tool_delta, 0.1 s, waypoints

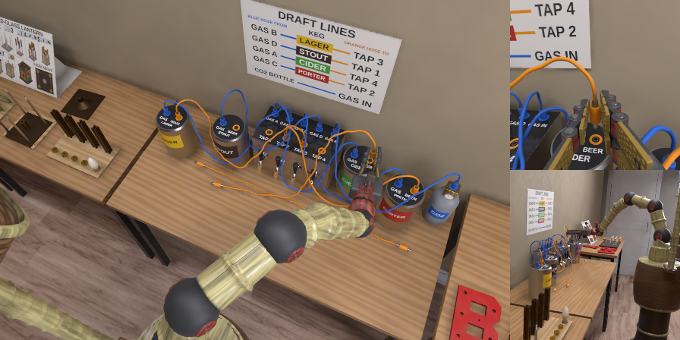R 321 1156 764, 31 13 94, 95 -2 -31, 17. Base. Camera 2242, -5 85 53, 100 6 0

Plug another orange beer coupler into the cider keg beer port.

R474500504502499500483 B500500500
